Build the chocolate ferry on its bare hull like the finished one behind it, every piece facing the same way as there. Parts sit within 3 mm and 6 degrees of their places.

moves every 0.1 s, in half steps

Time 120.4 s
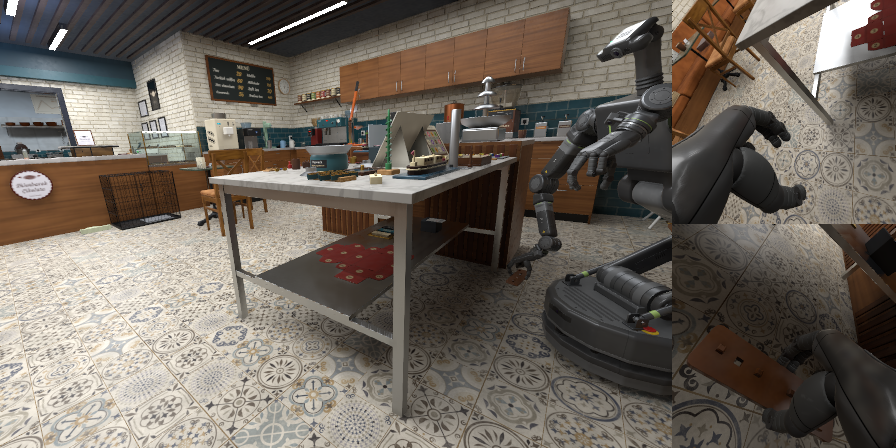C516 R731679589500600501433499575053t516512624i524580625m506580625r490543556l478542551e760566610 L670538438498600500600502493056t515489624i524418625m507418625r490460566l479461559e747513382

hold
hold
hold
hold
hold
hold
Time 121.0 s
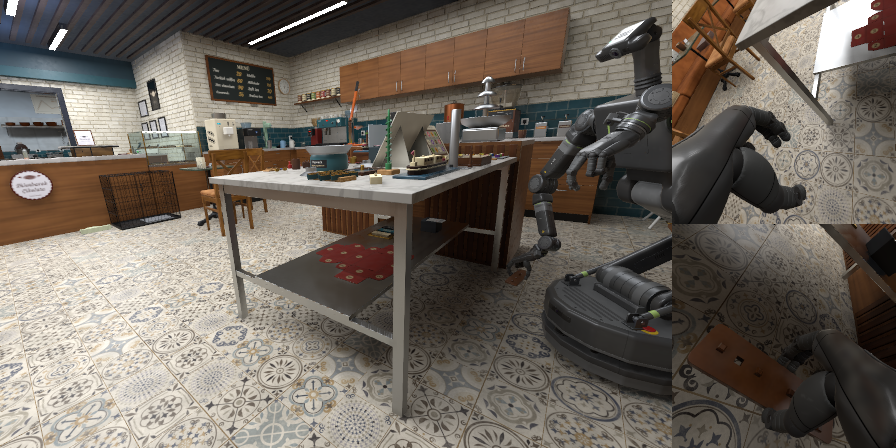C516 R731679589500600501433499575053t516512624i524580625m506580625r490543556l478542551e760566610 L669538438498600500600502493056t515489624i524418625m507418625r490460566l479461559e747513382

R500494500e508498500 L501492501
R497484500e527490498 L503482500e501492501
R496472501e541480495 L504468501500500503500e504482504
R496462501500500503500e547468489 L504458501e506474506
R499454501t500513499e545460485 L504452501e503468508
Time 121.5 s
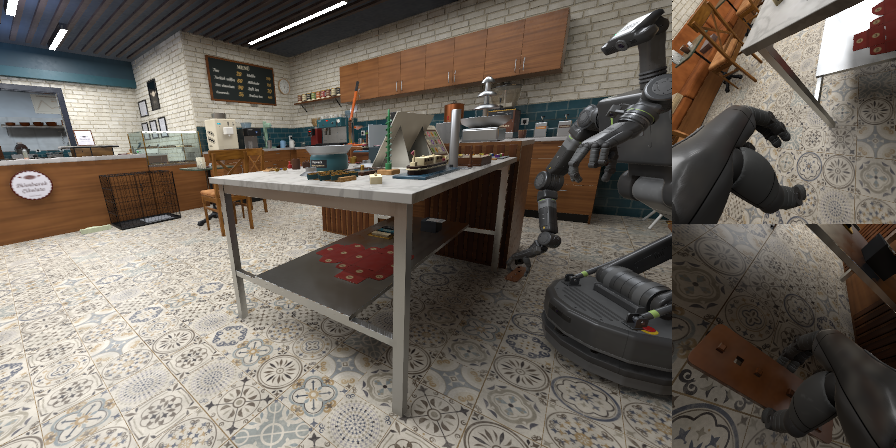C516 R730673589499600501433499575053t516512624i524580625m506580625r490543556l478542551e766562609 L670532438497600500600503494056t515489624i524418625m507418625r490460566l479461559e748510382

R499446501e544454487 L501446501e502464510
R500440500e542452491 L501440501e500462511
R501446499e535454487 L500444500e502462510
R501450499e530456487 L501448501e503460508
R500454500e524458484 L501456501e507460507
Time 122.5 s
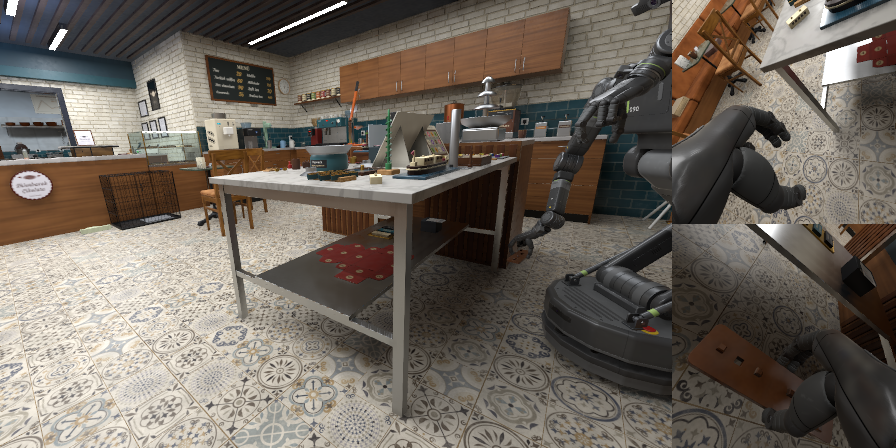C516 R730649589499600501433499575053t516512624i524580625m506580625r490543556l478542551e781540603 L670507438497600500600503493056t515489624i524418625m507418625r490460566l479461559e749490386

R500454500t499513499e517458486 L501456501e506460506
R501458501e515458484 L500458500e506460506
R501456501e515458484 L499458501e504460507
R503452500e518456487 L499452501e502458507
R501452499e517458486 L499454501e502458507
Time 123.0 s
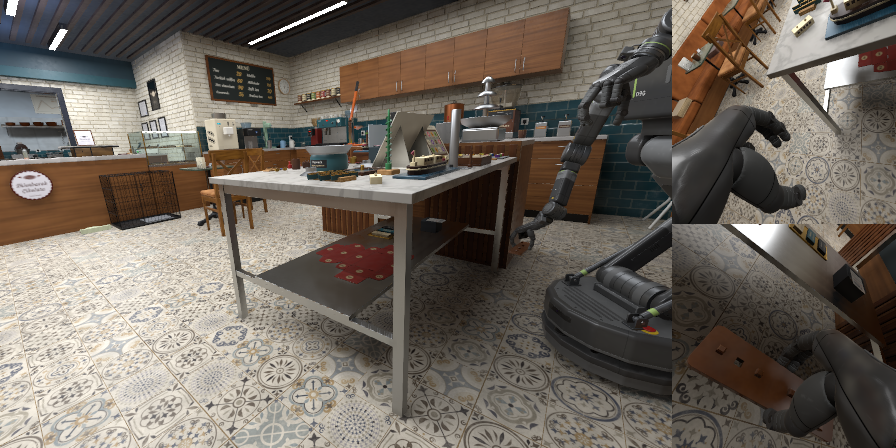C516 R730638589499600501433499575053t514512624i524580625m506580625r490543556l478542551e785529599 L670497438497600500600503494056t515489624i524418625m507418625r490460566l479461559e750480388

R501456501e514458486 L500456500e503458506
R503458500e513460484 L500460503e503460506
R503456500e515458484 L499456501e503458506
R503456500500500497500e517458483 L499454501e500458506
R501456501e517460483 L499456501499500499500e500460506
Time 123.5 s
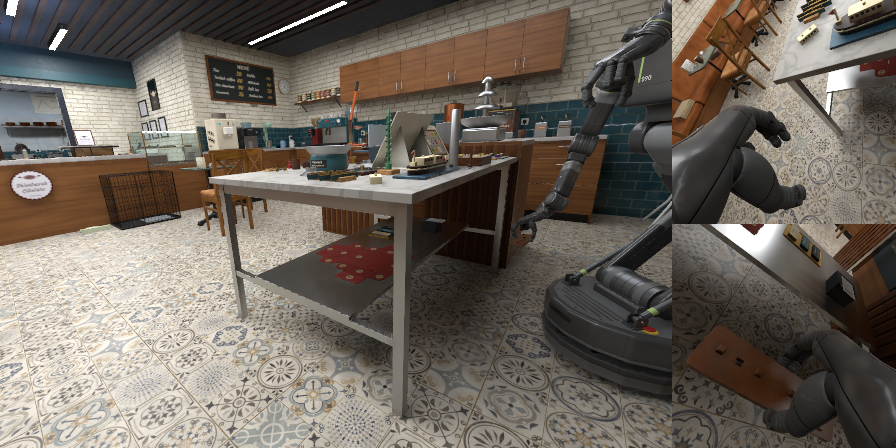C516 R730627589500600501433499575053t514512624i524580625m506580625r490543556l478542551e789519595 L670486438497600500600503494056t515489624i524418625m507418625r490460566l479461559e751470389

R501460499e514462477 L500462503e502464507
R501470501e508464472 L499472501e506468506
R500482500t502513499m500494499e507478473 L499482501e506480503
Re508494483 L499494501501500499500
R503498500
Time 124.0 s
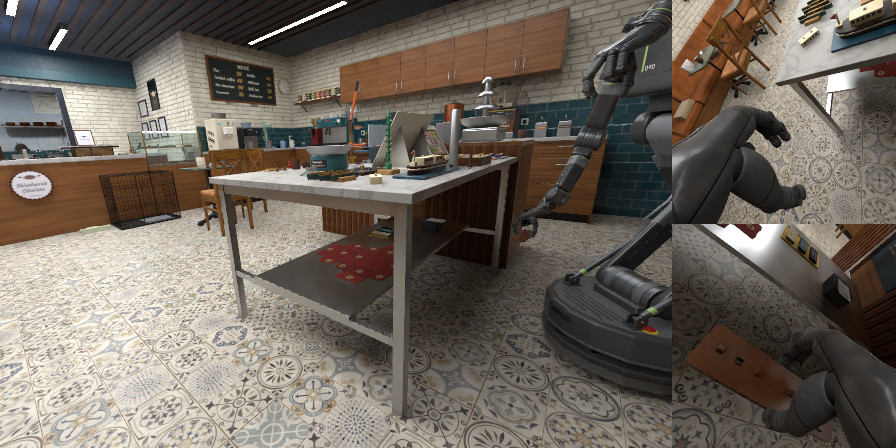C516 R731622589501600501433500575053t515512624i524580625m506580625r490543556l478542551e791512589 L669482438498600500600502493056t515489624i524418625m507418625r490460566l479461559e751464391

hold
hold
R499498501 L501496501
hold
R496488496
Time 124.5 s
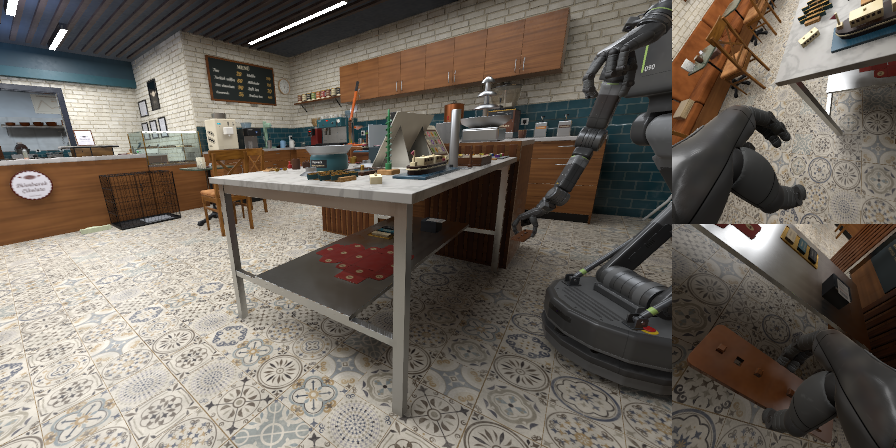C516 R731622589500600501433499575053t515512624i524580625m506580625r490543556l478542551e792512590 L670481438498600500600502493056t515489624i524418625m507418625r490460566l479461559e751464391

R490476487
R481454476
R474436464
R468418452
R464410448
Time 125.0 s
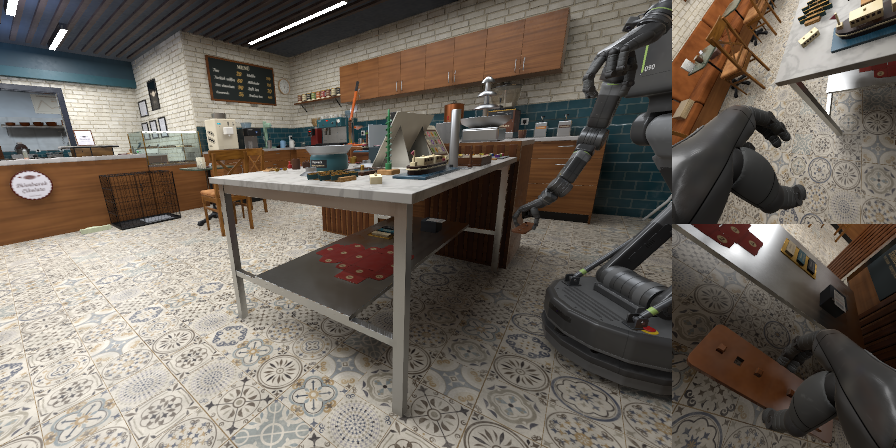C516 R725608580500600501433499575053t515512624i524580625m506580625r490543556l478542551e796512592 L670481438498600500600502493056t515489624i524418625m507418625r490460566l479461559e751464391

R464408448e503496506
R463408450e493498502
R461406451e489500497
R460406452e486504492
R460404455e480504489
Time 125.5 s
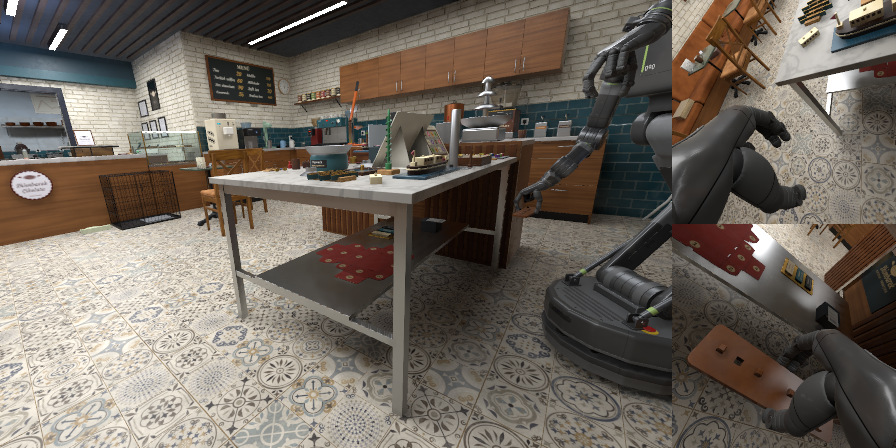C516 R716585567500600501433499575053t515512624i524580625m506580625r490543556l478542551e795512592 L670482438498600500600502493056t515489624i524418625m507418625r490460566l479461559e751463391

R460404458e476504488
R458402462500494500500e470502491
R458402465500488500500e466500495
R457398470500486500500e462498499
R460400472500486500500t500513499i499494500e458496498
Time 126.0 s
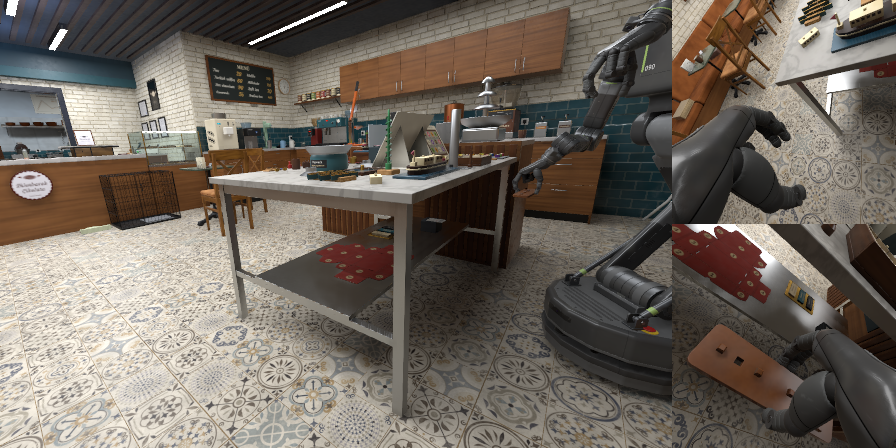C516 R706560558500600501428499570053t515512624i524580625m506580625r490543556l478542551e788512590 L670481438498600500600502493056t515489624i524418625m507418625r490460566l479461559e751463391

R459398477500484500500
R459398479499484499500
R459396482499484499500
R462394485500484500500
R463394489500484500500e438484501
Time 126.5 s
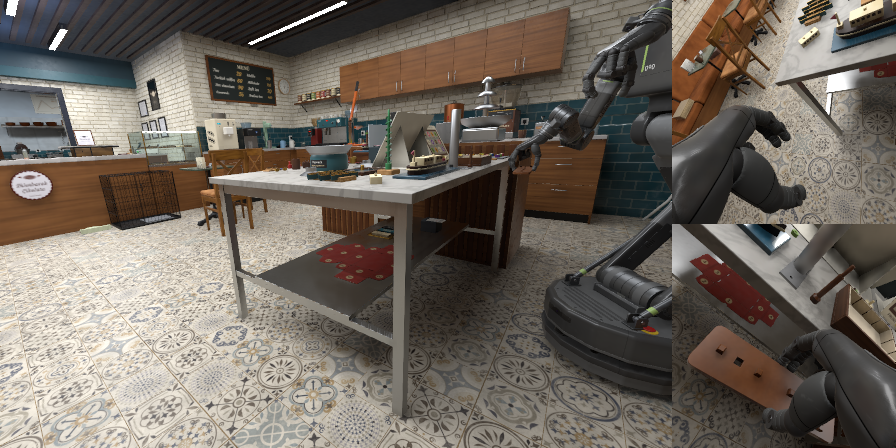C516 R697535553500600502419499559053t515512624i523580625m506580625r490543556l478542551e775510588 L669482438498600500600502493056t515489624i524418625m507418625r490460566l479461559e751463391

R465392493499482501500e432480504
R467392496500478500500e434476505
R470390499500474500500e434472505
R472390500500472500500e434466508
R475390503499472501500e434462508
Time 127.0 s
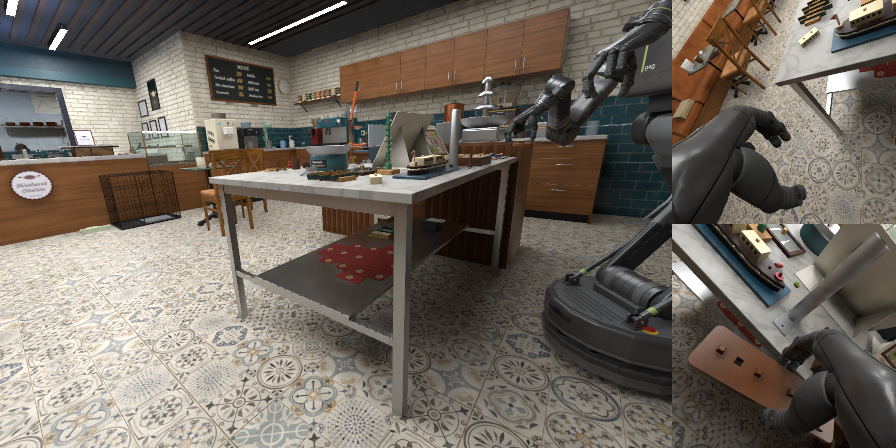C516 R689508552500600501409499541053t515512624i523580625m506580625r490543556l478542551e758504589 L669481438498600500600502493056t515489624i524418625m507418625r490460566l479461559e751463391

R477396506500474500500
R480406506500474500500e430440541
R483410506500476500500e426416570
R485416510500478500500e435408573
R486420509499482499500e450420552
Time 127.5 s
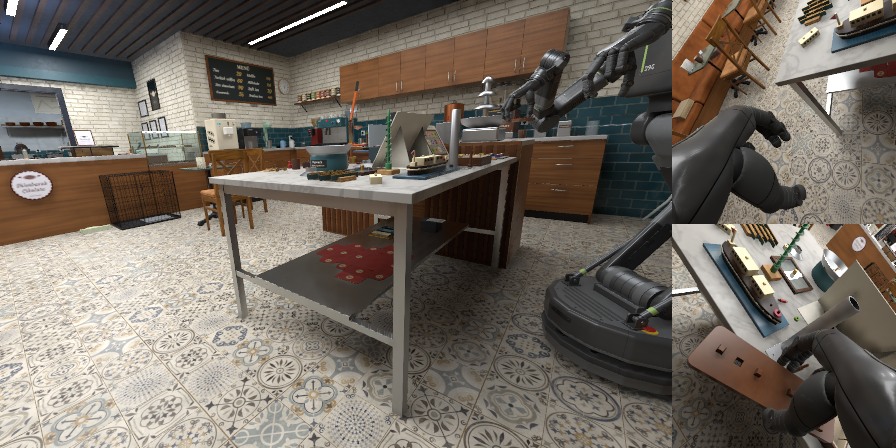C516 R684486553500600502402499521053t515512624i523580626m506580625r490543556l478542551e741487599 L669481438498600500600502493056t515489624i524418625m507418625r490460566l479461559e751463391

R489438506497484500500e465438536
R493458504499490501500e478454529
R499480504e490476519
R501490504500498500500
hold
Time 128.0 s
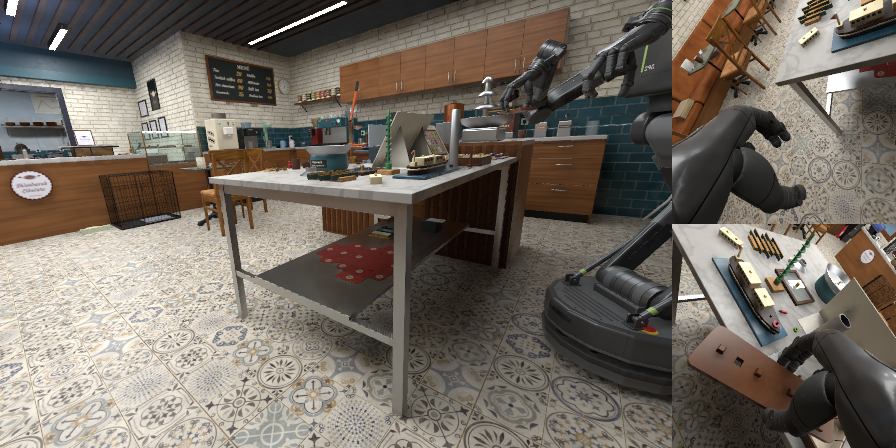C516 R682479553500600501401499515053t515512624i523580626m506580625r490543556l478542551e736478605 L669482438498600500600502493056t515489624i524418625m507418625r490460566l479461559e751464391

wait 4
R503496503
hold
hold
hold
R504498501t499512498m501494499 L503486503
L503474503
L503452503
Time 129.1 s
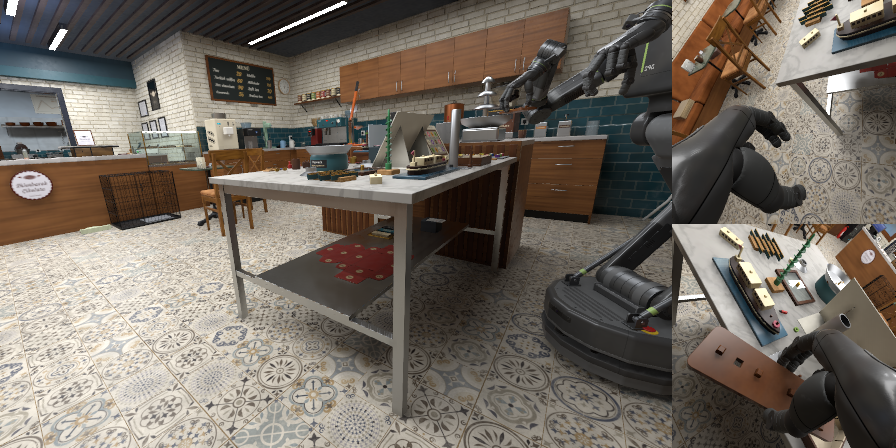C516 R682479553500600501401499515053t514512624i524580626m507580625r490543556l478542551e736478605 L669479438498600500600502494056t515489624i524418625m507418625r490460566l479461559e751463391

L503440503
L501434501
Rt502512499 L501440501
L501452501
L503468503
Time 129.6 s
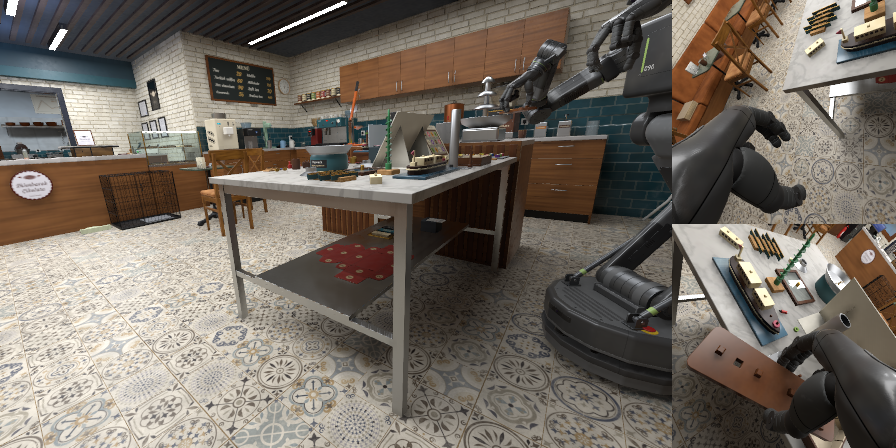C516 R682479553500600501401499515053t515512624i524580626m507580625r490543556l478542551e736478605 L669466438498600500600502493056t515489624i524418625m507418625r490460566l479461559e745459392

L504484501
hold
hold
hold
hold
B502496493
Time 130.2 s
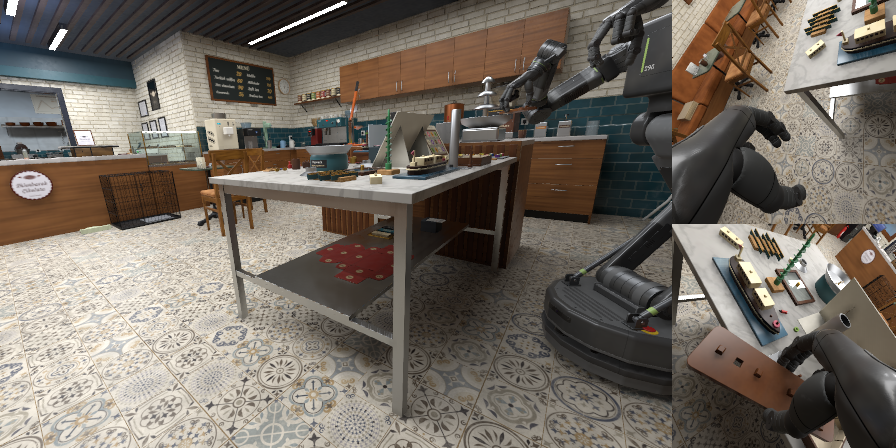C516 R682479553500600501401499515053t515512624i524580626m507580625r490543556l478542551e736478605 L669464438498600500600502493056t515489624i524418625m507418625r490460566l479461559e744458392

B505488481
B508480468
R499500513 B511472456
L499496510 B513465444
B515458434
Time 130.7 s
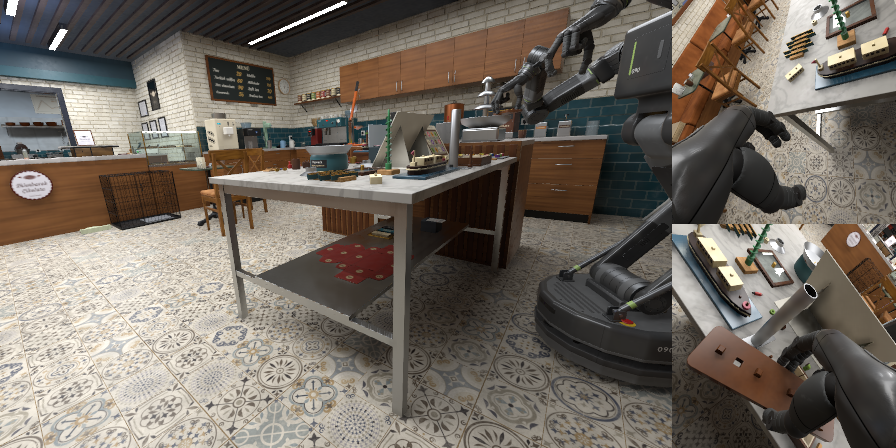C516 R685478579500600501404499527053t515512624i524580626m507580625r490543556l478542551e745478624 L658464466498600500598502481056t515489624i524418625m507418625r490460566l479461559e726458412

B516454427
B517453425
B517451422
B517452423
B516454426
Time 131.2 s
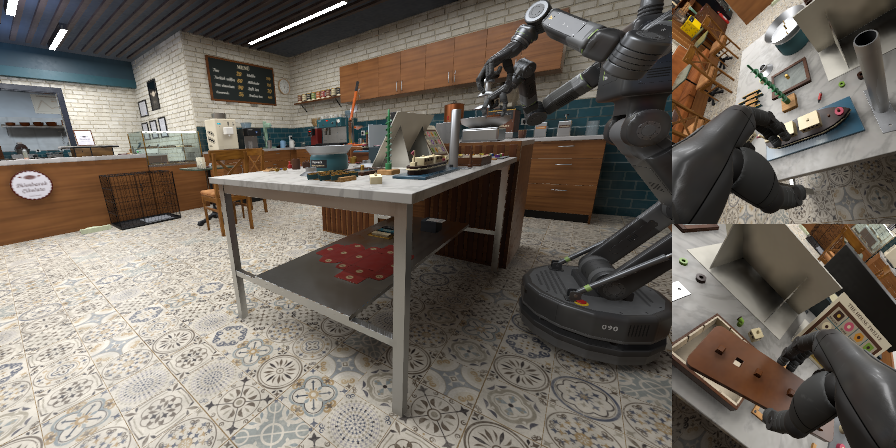C516 R702479633500600501415500552053t515512624i524580626m507580625r490543556l478542551e772478659 L644464532498600501589502455056t515489624i524418625m507418625r490460566l479461559e695458460

B515458432
Rt502513499m499494499 B513462440
B512468449
B509476461
B506485475
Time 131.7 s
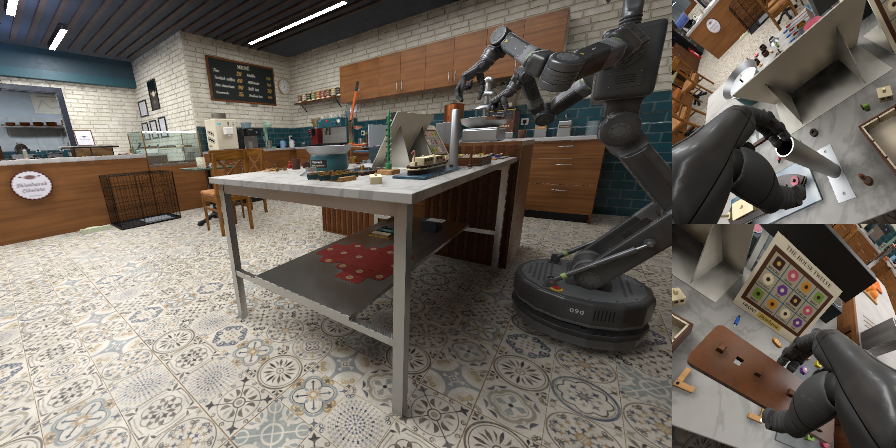C516 R724479669500600501427499569053t516512624i523580626m506580625r490543556l478542551e798478680 L647464582498600500578502437056t515489624i524418625m507418625r490460566l479461559e682458501

B503493488
hold
hold
hold
hold
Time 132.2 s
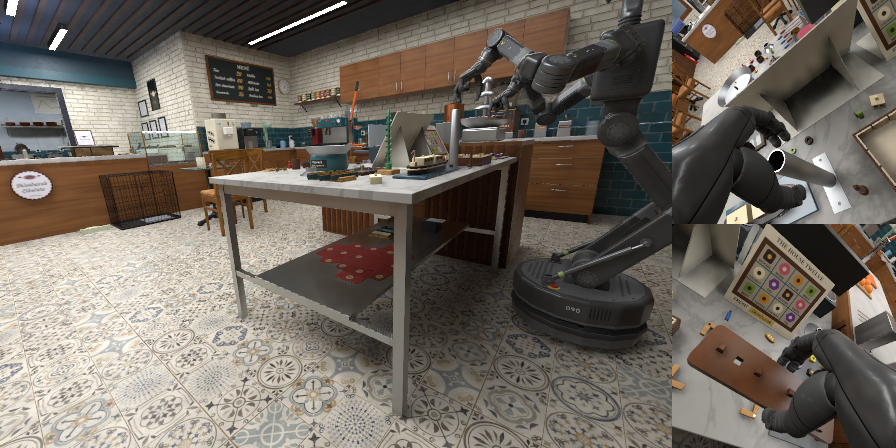C516 R726478671500600501429499570053t516512624i523580626m506580625r490543556l478542551e800478681 L647464585498600501577502436056t515489624i524418625m507418625r490460566l479461559e681458505

hold
hold
Rt500512499
hold
hold
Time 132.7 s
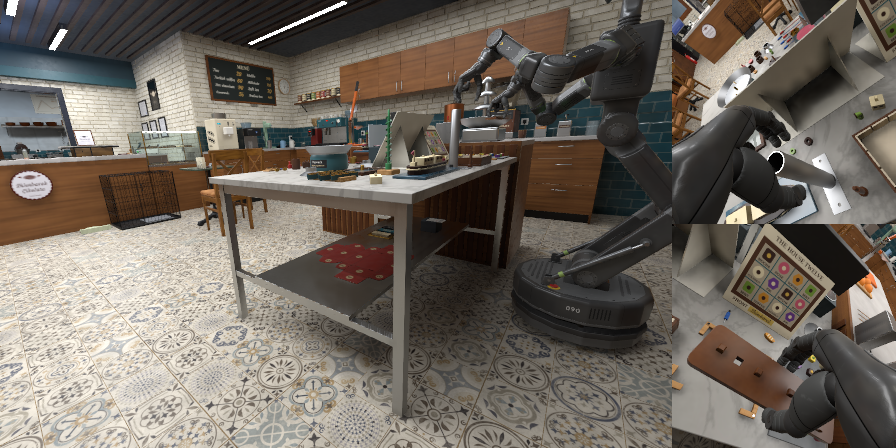C516 R727479671500600501429499570053t516512624i523580626m506580625r490543556l478542551e801478681 L648464586498600501576502436056t515489624i524418625m507418625r490460566l479461559e681458505

hold
R499504501500492500500
R496514501500484500500e521494512
R490530502500470500500e540490519
R485540504500458503500e548498516
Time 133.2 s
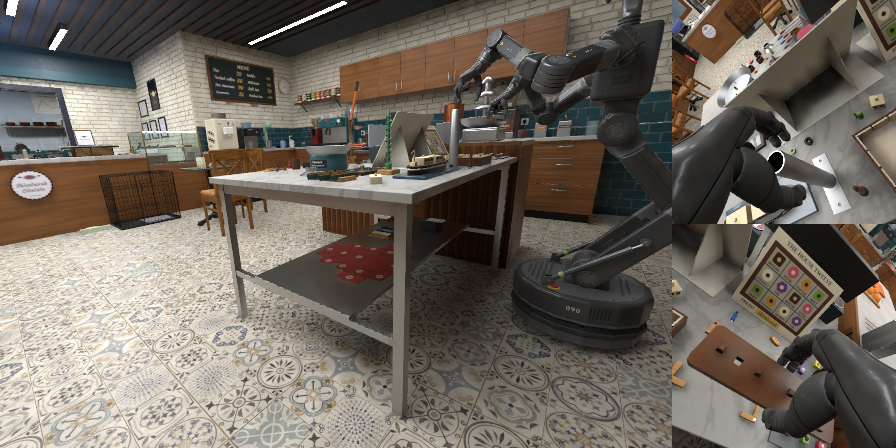C516 R725482671501600502422499563053t516512624i523580626m506580625r490543556l478542551e804477683 L648464586498600501576502436056t515489624i524418625m507418625r490460566l479461559e681458505

R479552505499446501500
R476558505499440501500e541522495
R473560505499438501500e531522491
R473562505499436504500t499512499i500494499
R473562505499436504500
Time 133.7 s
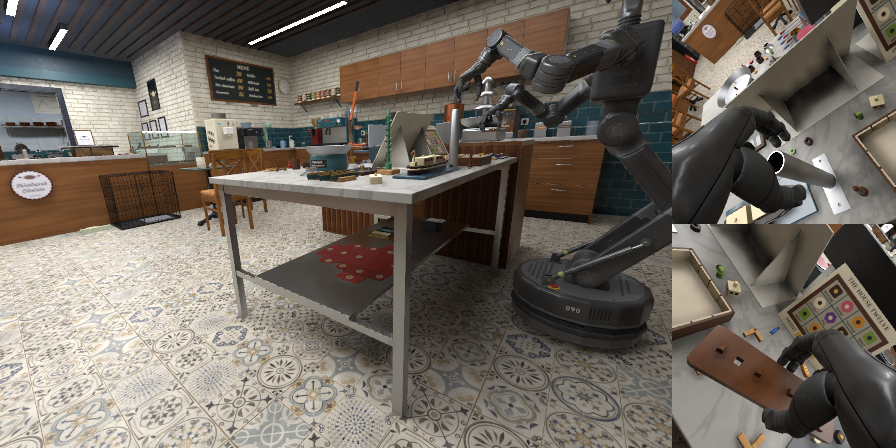C516 R718496672499600500401499517053t515512624i524580625m506580625r490543556l478542551e813480683 L648464586498600501576502436056t515489624i524418625m507418625r490460566l479461559e681458505

R473560505500436503500
R473562505499436501500
R472560503499438501500
R472560503499438501500
R472558503500438503500
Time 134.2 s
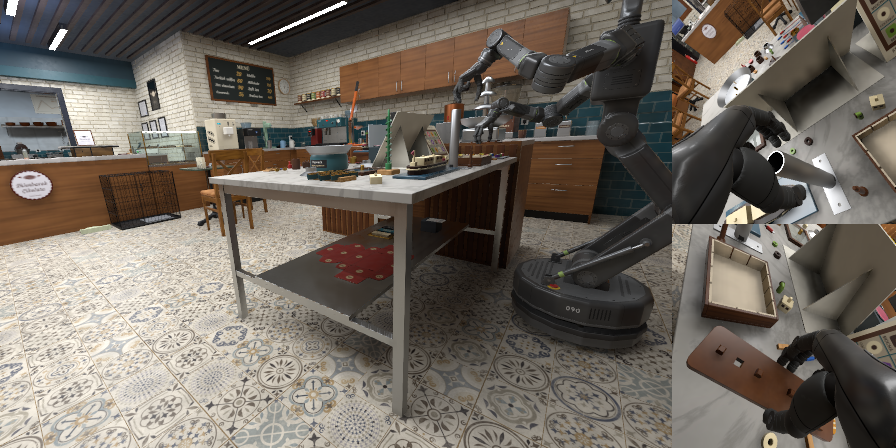C516 R711512673499600499407499464053t514512624i524580625m506580625r490543556l478542551e808480682 L648464586498600501576502436056t515489624i524418625m507418625r490460566l479461559e681458505

R475560503499438501500
R476558505499440501500
R480552503499446501500
R486544503501456501500t502513499
R493536502501474501500
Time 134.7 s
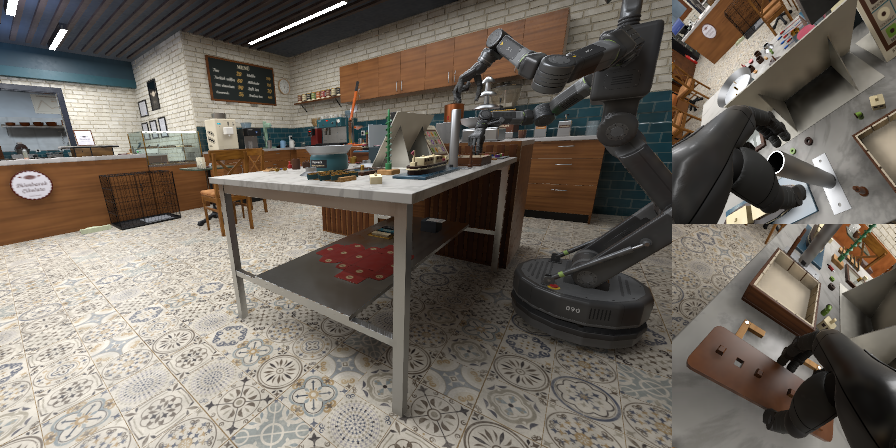C516 R705527674500600497434497425053t514512624i524580625m506580625r490543556l478542551e793478677 L648464586498600501576502436056t515489624i524418625m507418625r490460566l479461559e681458505

R500532500
R503518500
hold
hold
hold
R503500500
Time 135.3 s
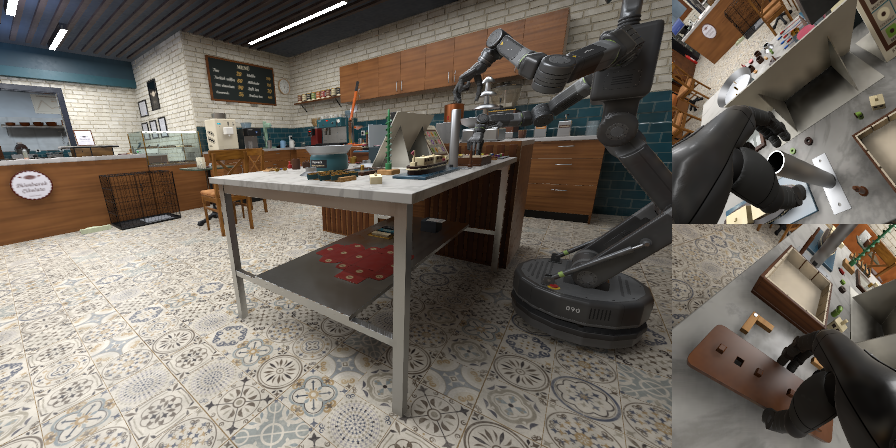C516 R704531674499600497437497422053t515512624i524580625m506580625r490543556l478542551e791479675 L648464586498600501576502436056t515489624i524418625m507418625r490460566l479461559e681458505

R501504501501500501500
R501506501504500501500
R503508500506502503500
R503508500
R504508501
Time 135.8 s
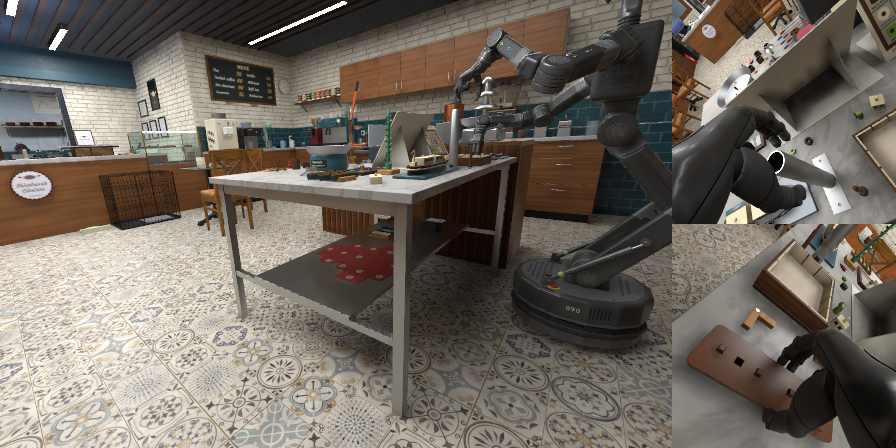C516 R704533674498600500436499423053t515512624i524580625m506580625r490543556l478542551e792480675 L648464586498600501576502436056t515489624i524418625m507418625r490460566l479461559e681458505

R501504501
R503506500
R501504499
hold
R503496500
hold
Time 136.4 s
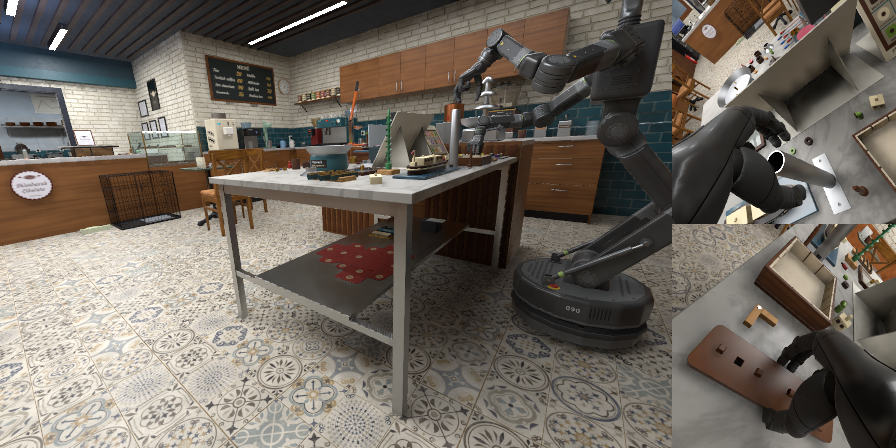C516 R704535674498600500436499423053t515512624i524580625m506580625r490543556l478542551e791480675 L648464586498600501576502436056t515489624i524418625m507418625r490460566l479461559e681458505

hold
hold
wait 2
Rt500507500i500497500m500497500 Lt500505500i500495500m500495500
Rt500501500i500499500m500499500 Lt500507500i500492500m500492500
Rt500499500i500501500m500501500
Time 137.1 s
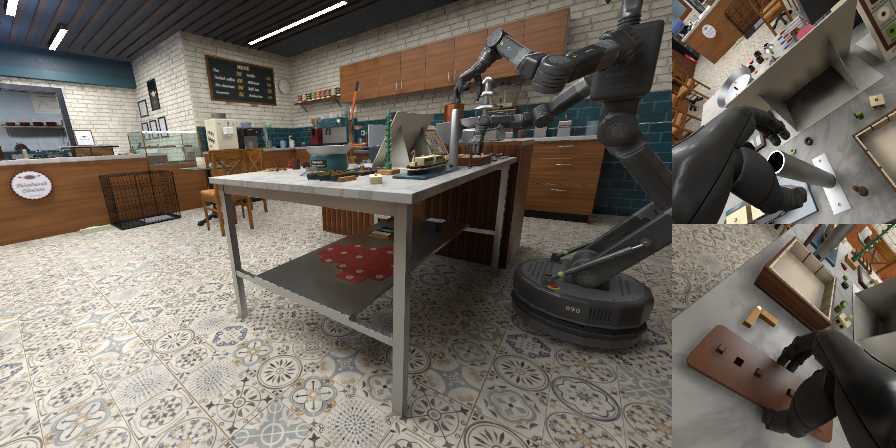C516 R704535674498600500436499423054t515511624i524580625m506580626r490543556l478542551e792480675 L648464586498600501576502436064t515493624i524414625m507413626r490460566l479461559e681458505

R503494500t500499500i500502500m500502500 L504498501
R503486500t500498500i500502500m500502500 L510504510500506500500
R503476500t500498500i500503500m500503500 L519512524500512500500t500501500
R503462500500502500500t500496500i500505500m500505500r500499502l500499501 L532526542500522500500
R504450501500506500500t500497500r500500504l501498505 L543536559500530500500
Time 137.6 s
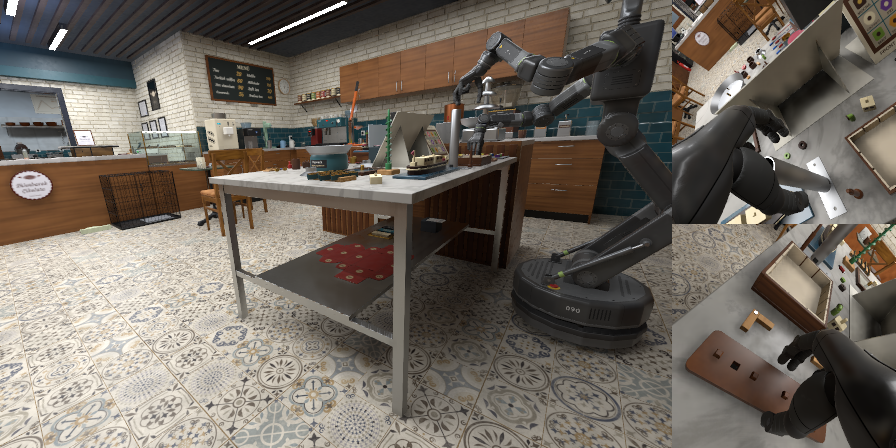C516 R704530674498600500436499423062t515508624i524584625m506585626r490543557l478542551e792480676 L650467590499600501571502430071t515496624i524410625m507410625r490460566l479461559e681460507

R511432500500524500500r500499504l500499504 L556548577500538500500
R523420500500542500500r500497504l501498504 L562554588500544500500
R535412498500554500500r500498504l501498503 L565558591500546500500
R542408499499558499500r500499505l501499503 L565558591500546500500
R547406495499560499500 L566560592500546500500
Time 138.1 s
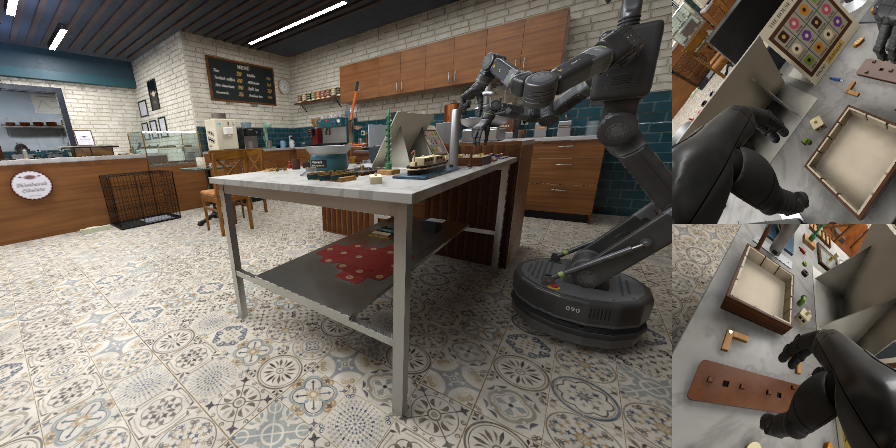C516 R710511674499600501414499449066t515506624i524587625m506587626r490540564l479538557e805478683 L664481612499600501541501409071t515496624i524410625m507410625r490460566l479461559e681469520

R548406496499562499500t500501500l500500501 L566560592500546500500
R547410495499560499500l500500501 L565558591500546500500
R544412498497558500500 L565558591500548500500
R537426497497550500500 L564558590500546500500
R533438498499542499500 L565560591500546500500
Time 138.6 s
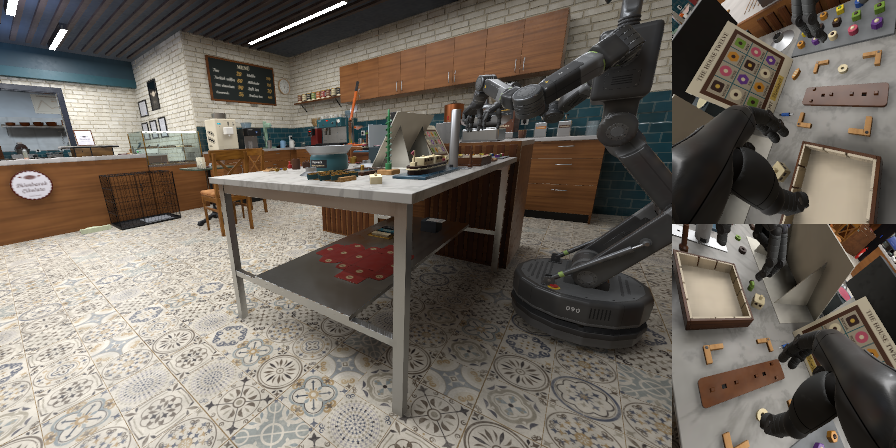C516 R721490674499600501400499496066t515506624i524587625m506587626r490540566l478539559e815474688 L680496635500600500502500400071t515496624i524410625m507410625r490460566l479461559e685476539

R525462497499526499500 L565560591501548501500
R520484497499512499500 L564558590503548500500
R511496497499504499500 L564558590500546500500
L564558590500546500500
L562556588501546501500
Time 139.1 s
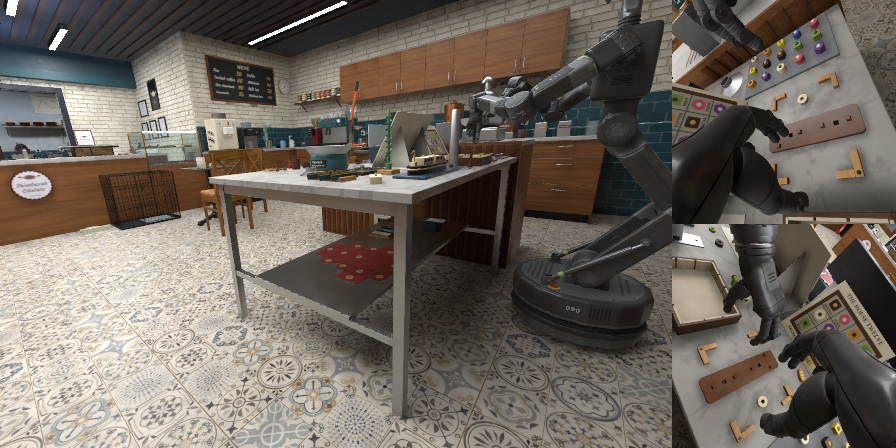C516 R725485674500600500400500509066t515506624i524587625m506587626r490540566l478539559e816473689 L695511659500600499462499407071t515496624i524410625m507410625r490460566l479461559e692477563

L558558581501544501500
L545554563501536501500
L533554543501530501500
L519544524503518500500
L509532508500510500500e517490522
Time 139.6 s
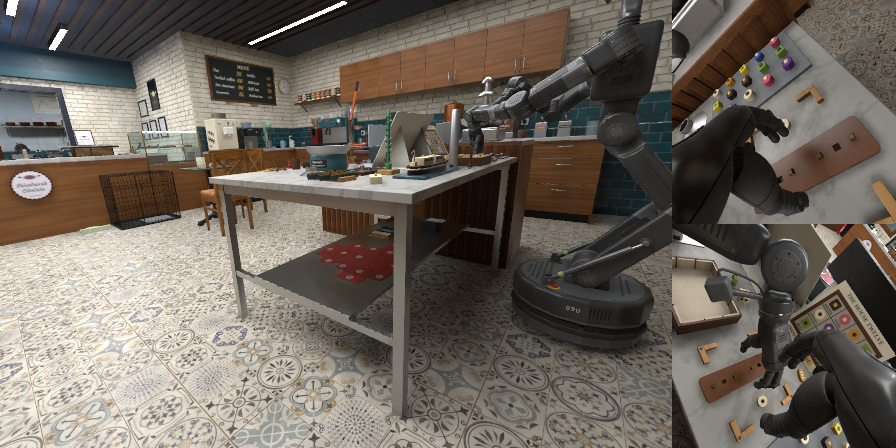C516 R725485674500600500400500509066t515506624i524587625m506587626r490540566l478539559e816473689 L705525674500600500437499422071t515496624i524410625m507410625r490460566l479461559e704474582

L500516500
hold
hold
hold
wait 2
R500498494 L497498494
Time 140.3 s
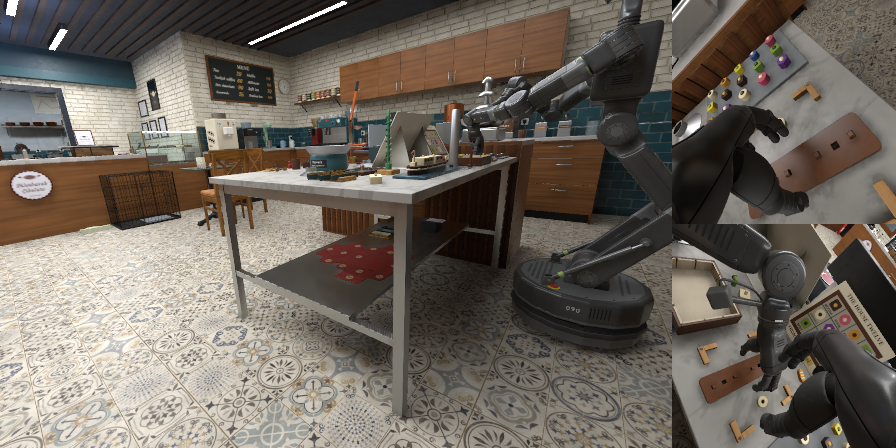C516 R725485674500600500400500509066t515506624i524587625m506587626r490540566l478539559e816473689 L705528674500600499436499423071t515496624i524410625m507410625r490460566l479461559e705473583

hold
hold
hold
L500508497503498500500
L499518499e501502499
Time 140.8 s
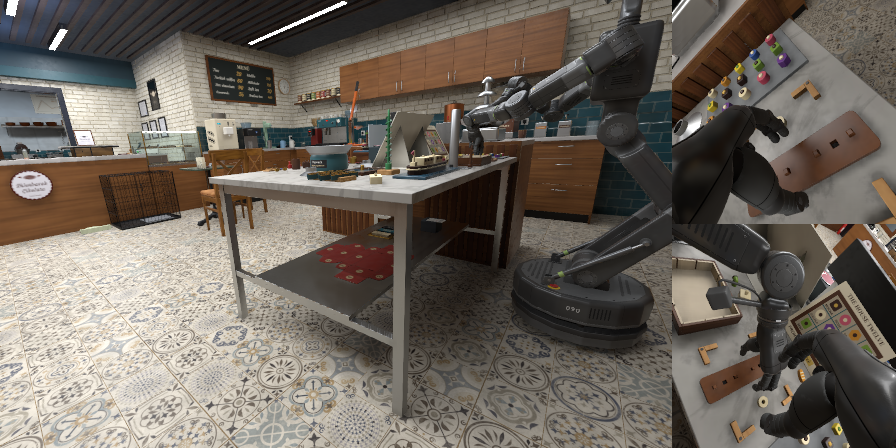C516 R725485674500600500400500509066t515506624i524587625m506587626r490540566l478539559e816473689 L705529674500600500436500423071t515496624i524410625m507410625r490460566l479461559e704474583

L499526499e500496503
L499526499e500492506
L500522497e501496504
L500516497e501496504
Le500496503
